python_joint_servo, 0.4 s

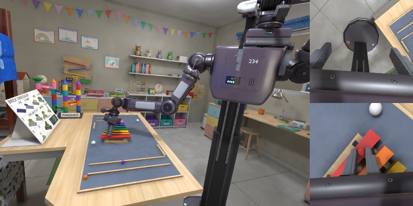R joints 12 19 86 69 -43 -84 -38, 265 -685 66, 27 -4 -96, -10 -99 2, 15. L joints 164 13 -124 110 -50 62 -172, 374 30 522, 0 0 -100, 0 -100 0, 110. Torso joints 832. Base. Camera 974 -55 484, -89 -41 -20, -43 90 10
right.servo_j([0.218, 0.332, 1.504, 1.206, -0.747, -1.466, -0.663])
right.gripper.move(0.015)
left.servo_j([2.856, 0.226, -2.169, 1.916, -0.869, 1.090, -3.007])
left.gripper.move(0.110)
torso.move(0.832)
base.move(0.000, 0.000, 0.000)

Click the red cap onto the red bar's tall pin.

right.servo_j([0.211, 0.336, 1.493, 1.190, -0.738, -1.465, -0.660])
right.gripper.move(0.000)
left.servo_j([2.855, 0.218, -2.168, 1.907, -0.870, 1.095, -3.008])
torso.move(0.831)
